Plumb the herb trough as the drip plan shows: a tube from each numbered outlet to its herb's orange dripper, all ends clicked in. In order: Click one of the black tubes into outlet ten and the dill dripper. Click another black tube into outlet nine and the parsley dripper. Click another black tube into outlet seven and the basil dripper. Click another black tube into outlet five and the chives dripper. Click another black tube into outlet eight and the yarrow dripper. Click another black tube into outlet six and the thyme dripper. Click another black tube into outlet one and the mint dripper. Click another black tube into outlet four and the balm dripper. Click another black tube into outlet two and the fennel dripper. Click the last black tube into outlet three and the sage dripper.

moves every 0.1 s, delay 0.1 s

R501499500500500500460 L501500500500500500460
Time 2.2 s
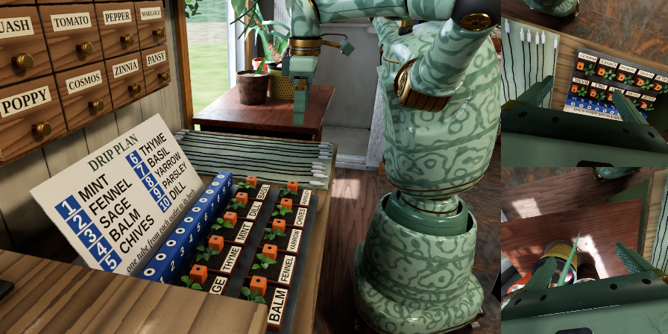C525 R565544630500600500477500403110e633512642 L529557435500600500478500402110e588497394

R502493499502495502460 L498501499501500502460
R504483497506487504460 L495504499503501504460
R508472494510479506460 L491507498505502507460
R512465494514473507460 L487509498506502510465
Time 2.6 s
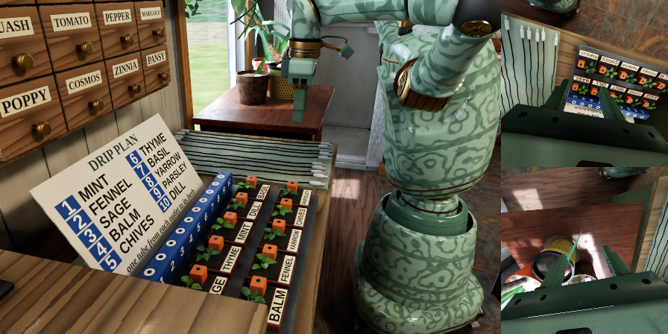C525 R567537629495600507494507400035e636509640 L527559435495600504477503403029e589501390

R517462495516470507486 L484510499506503512500
R521462496518469507500 L482510500506504513500
R525465498519470506500 L479509501506505515500
R528467500520470504500 L477509502506505516500
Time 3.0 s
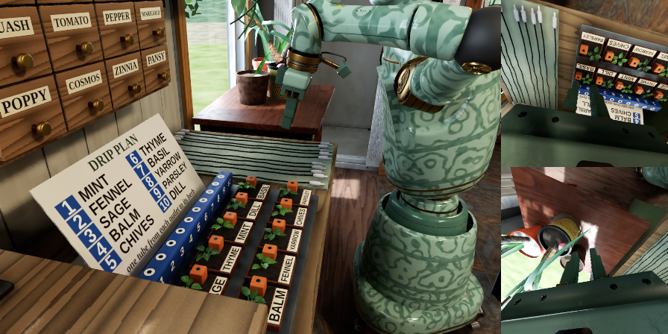C525 R574524628479595524530530409021e644505637 L520563435480597513471507404021e589511384

R532471501520470503500 L475507503505506517500
R534475502521470502500 L473506505505507519500
R535480504521470502500 L470503507504508521500
R535485505521470501500 L469501508503508523500
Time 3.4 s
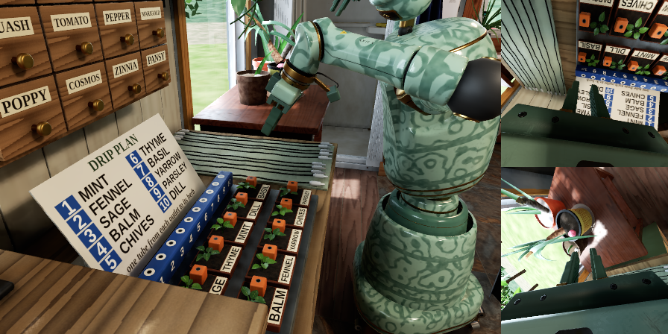C525 R587512628461584538562554444021e659508634 L509566437458587524460506408021e587528379

R532491507521470501500e525537504 L469498509502509524500
R527496506521471502500 L471495511501510525500
R521500505520472502500 L473493512501511525500
R515502504520473502500 L476490512500510524500
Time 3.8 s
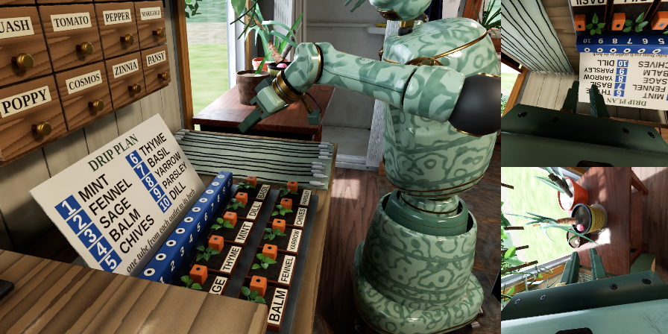C525 R600509630438568539574567500021e671528636 L495565443433565536446491416021e588534377

R509502503520473503500 L479488513499510524500
R503503502520473504500 L482488515498511524500
R497502501521474504500 L485487517498512524500
R494500499523474505500 L489486520497513524500
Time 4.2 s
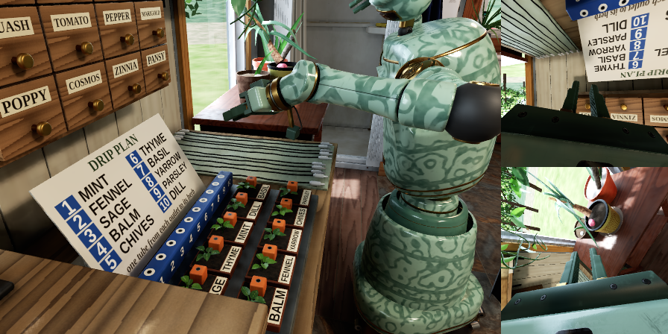C525 R602510631421554529561563548021e671544638 L487560450422541547440470426021e586537377

R489498497525474506500 L493485522496514524500
R485497496525474507500 L497486524496514524500
R482495494526475507500 L501488526496515523500
R480492492527476508500 L505489528495517522500
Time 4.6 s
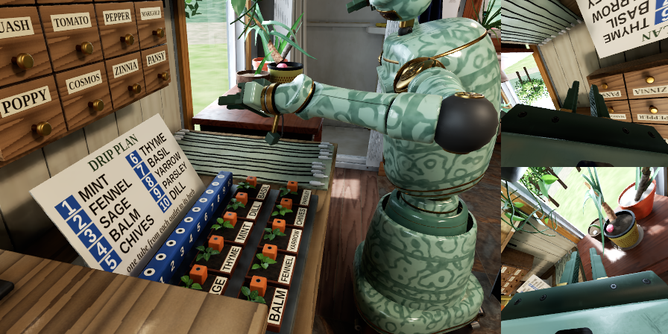C525 R597510630410540515534546582021e672552637 L485555459423519560440448439021e583540378

R477491490529477508500 L509490530495518522500
R475490488530478508500 L513492532494518522500
R473489486530479508500 L517495533494519521500
R472489485531481507500e484494510 L520498534493521519500
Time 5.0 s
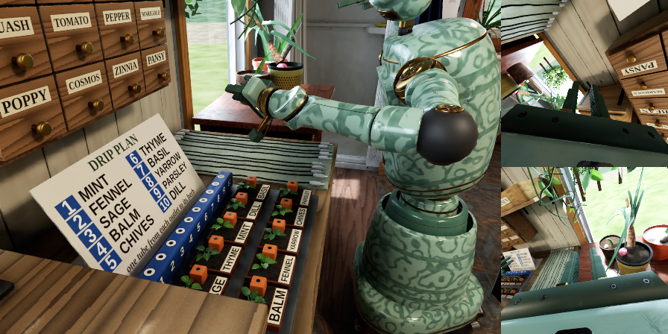C525 R586506626404527498500507600021e669556638 L490552472438501578447425459021e578546379

R470490483532482507500e480490511 L522501535491522518500
R470491482533483507500 L524504534490522518500
R470493482534485506500 L525505534490522517500
R470494481535486505500 L526506533490522516500
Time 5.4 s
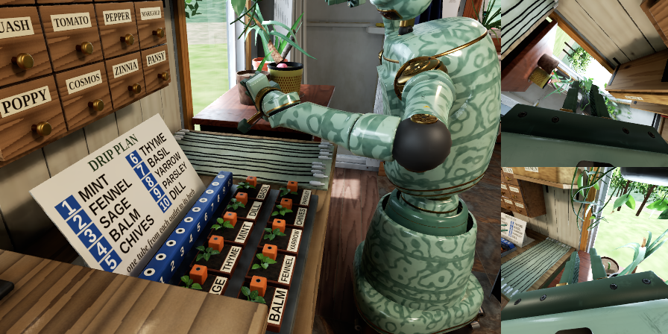C525 R573502619404523485476459588021e662551643 L500553487466499594460409485021e571551382

R470496482534487505500 L525506532489521515500
R471497483535488505500 L525506531487521514500
R472499484536490504500 L523505530485520514500
R473501485536491503500 L521504528485519514500e472490518
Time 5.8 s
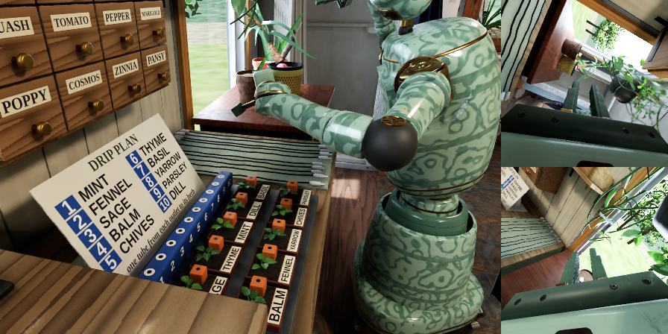C525 R560501612406527480466421551021e652543646 L511555500495511599481402510021e561553388

R474502486536491503500 L519501528484518514500
R476504489536492502500 L517498527483516514500
R478504492536494502500 L516494526482514515500
R480504494537495502500e479485499 L515491525482513516500
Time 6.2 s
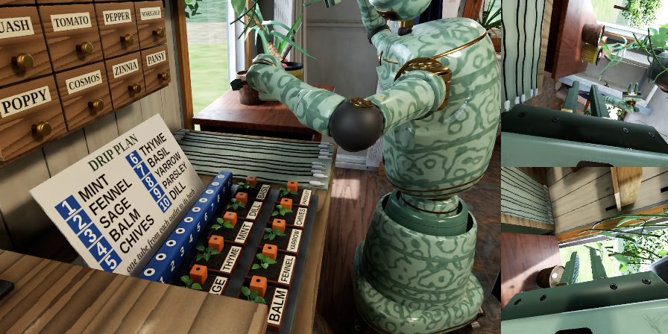C525 R549502607408535485465406498021e639535648 L518556512515535592507406535021e549548397

R482503497537495502500 L514487525482511516500
R485502500537496501500 L514483525481509517500
R487502502536498501500 L514480524482507518500
R490500504533499501500 L514479522483504518500
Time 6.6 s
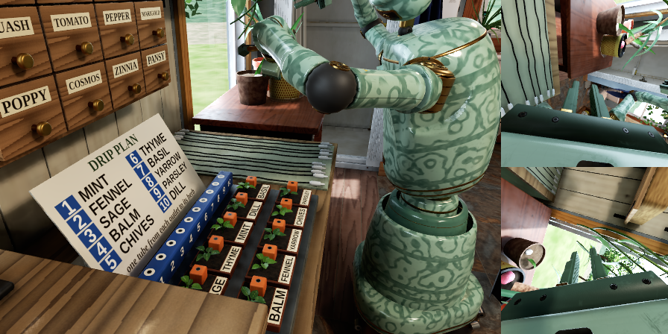C525 R541503606408539499467421448021e630529648 L524550522516563576536424555021e539534411

R494498504526500500500 L512481517487502515500
R497498504519500500500 L510484513490501512500
R498498502512500500500 L507490507494501507500
R499499502506501500500 L504494504497501503500
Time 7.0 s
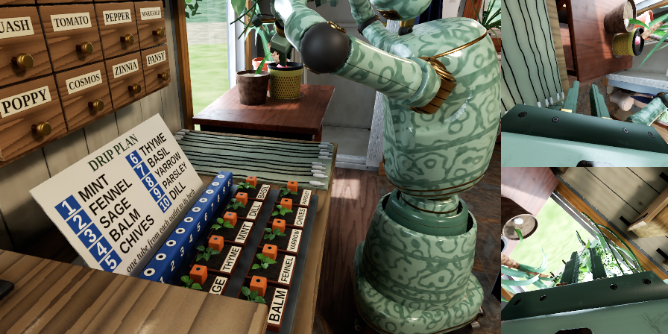C525 R538503608408537512468444423021e626526647 L528543529504577564551444565021e537518423

hold
hold
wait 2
R501499499
R502499499 L501499499
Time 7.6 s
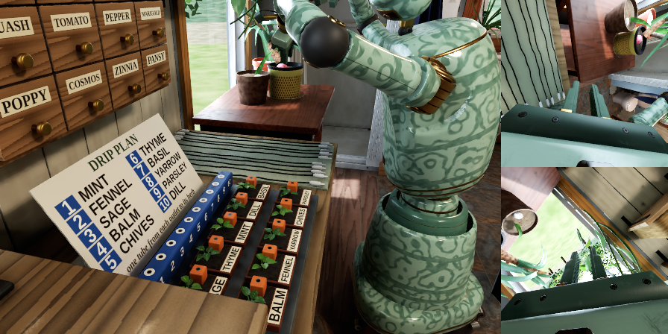C525 R538503608408537514467447422021e625525646 L529542530503578562552445565021e537516425

hold
R501499500
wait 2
R500500500 L501501500
R499507500e494509501 L500507500e494513501
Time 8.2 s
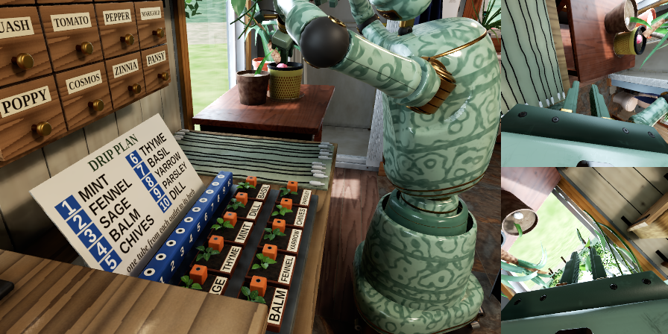C525 R538503608408537514467447422021e625525646 L529542529503578562552445565021e537516424

R498516500500500499500e488521503 L498516500e487529503
R497524501e484530503 L497524500e483540504
R498525501e483533504 L498526500e482542504
R501521500e485530503 L501521500e484538505
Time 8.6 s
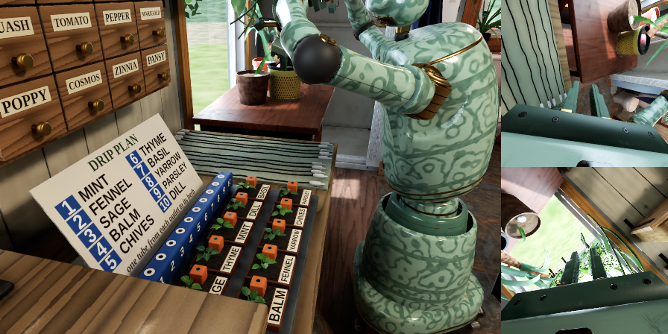C525 R537511608408538514467447422021e620536648 L528550529504578562552445565021e530531426

R504514499e487524502 L504514499e486532506
R504505499500500501500e491513501 L504506499e490522505
R503499499e496505500 Le496509504
L502498500500500501500
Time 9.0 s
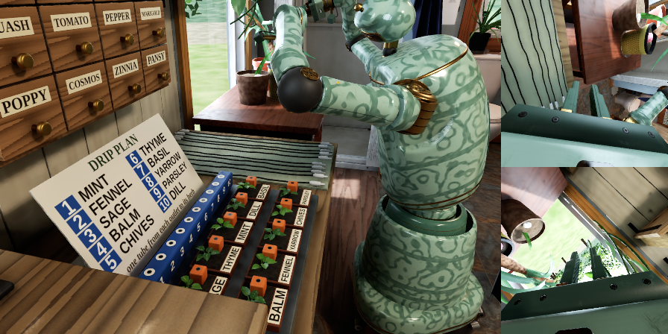C525 R538516608408537514467447422021e616543649 L529555529503578563552445565021e526540427

hold
L500501500
hold
B501504500
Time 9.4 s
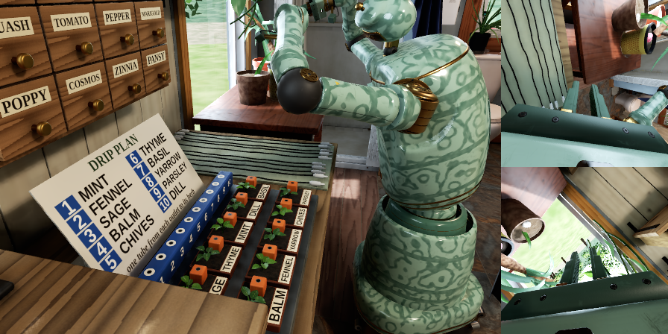C525 R538516608408537514467447422021e616543649 L529555529503578563553446565021e526540428

B502513501
B503524502
R500499497501500500500 B505535502
B506545503
